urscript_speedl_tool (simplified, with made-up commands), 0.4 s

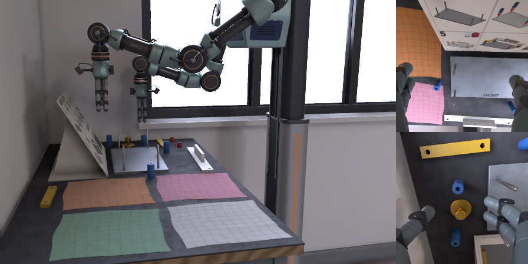R -249 295 1816, 0 100 0, 22 0 -98, 67, tips 0 -47 146, 12 38 147, -12 38 147. L -324 185 1403, 0 100 0, -22 0 98, 126, tips 0 75 145, 12 -74 147, -12 -74 147. Base. Camera 426, 0 19 98, 100 -1 0

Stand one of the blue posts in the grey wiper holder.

right: speedl(in_tool([0.012, -0.008, 0.038, 0.00, 0.00, 0.00]), a=5)
right: rq_move(162)
right: set_thumb([0.000, 0.031, -0.005])
right: set_index([0.000, -0.033, -0.005])
right: set_middle([0.000, -0.033, -0.005])
left: speedl(in_tool([0.000, 0.000, 0.000, 0.00, 0.00, 0.00]), a=5)
left: rq_move(0)
left: set_thumb([0.000, 0.000, 0.000])
left: set_index([0.000, 0.000, 0.000])
left: set_middle([0.000, 0.000, 0.000])
set_base([0.000, 0.000, 0.000])
